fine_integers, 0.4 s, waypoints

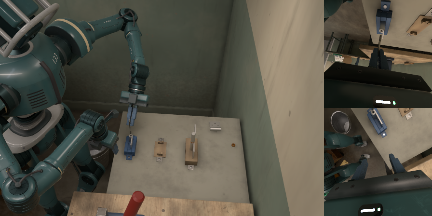R 343 0 148, -1 26 -97, 100 6 1, 62. L 345 161 129, 18 -71 -68, 97 24 0, 5. Base. Camera 867 -610 1170, -31 62 -72, 89 46 2
34270,33,14789,-20172,-21412,-2728,6220,34452,16102,12865,14880,19025,-6454,454,0,0,0

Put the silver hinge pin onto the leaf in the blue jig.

34267,33,14789,-20172,-21413,-2727,6220,34573,16241,11764,14793,19077,-6548,35,20,-2,3
